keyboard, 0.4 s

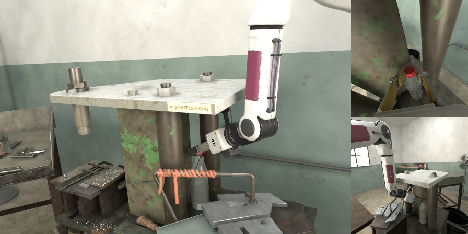R 54 336 856, -49 48 72, 83 0 56, 38. Camera 547, -2 25 97, 100 7 0

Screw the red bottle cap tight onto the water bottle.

> d8 r13 s9 q1 z4
